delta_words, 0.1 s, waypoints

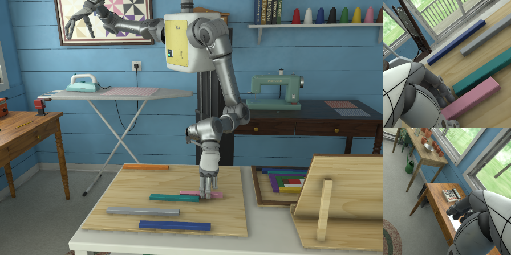R -571 57 1718, 0 100 0, -84 0 -54, 104, tips 9 -10 133, 25 112 135, 7 113 135, -11 113 131. L 42 579 1017, 0 100 0, 7 0 100, 29, tips 15 -28 134, 26 -73 136, 7 -73 135, -11 -43 71. Base. Camera 604, -1 31 95, 100 2 0

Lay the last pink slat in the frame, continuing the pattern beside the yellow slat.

R right 0 L away 1 tipaway 0 close 8t501495500i500506500m500505500r500500500 B500500500
